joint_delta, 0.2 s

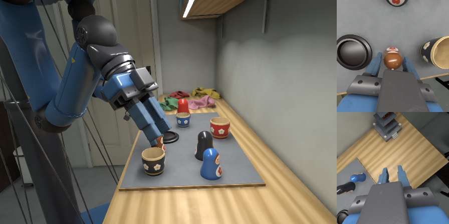R joints 30 5 133 0 -102 0, 460 -436 296, 51 -29 -81, -50 -87 0, 28. L joints -40 -4 104 -7 -82 21, 407 -25 74, 32 -11 -94, -33 -94 0, 60. Torso joints 763. Base. Camera 498 -786 449, -4 95 -32, 100 3 -6

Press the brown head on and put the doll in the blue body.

L499500495500505501500 B500500500
